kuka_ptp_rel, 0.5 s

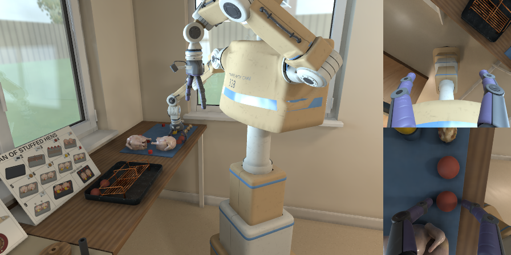R joints 1 66 -32 47 -52 -13 -90, 123 -706 26, -14 -19 -97, -81 58 1, 58, tips 0 -38 146, 0 37 147. L joints 132 -11 -96 90 -74 41 -75, 284 -20 453, 0 0 -100, 0 -100 0, 126, tips 0 75 146, 0 -74 147. Torso joints 668. Base. Camera 644 829 659, -35 -88 -32, -92 38 -3

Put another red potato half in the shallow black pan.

R: PTP_REL {A1 0.05, A2 -0.08, A3 -0.11, A4 -0.06, A5 0.09, A6 0.00, A7 0.00}
R: GRIP(34.9)
R: SET_thumb({thumb_x 0.0, thumb_y 11.8, thumb_z 0.0})
R: SET_index({index_x 0.0, index_y -12.0, index_z -0.1})
L: PTP_REL {A1 0.00, A2 -0.02, A3 -0.03, A4 -0.05, A5 0.00, A6 0.02, A7 -0.03}
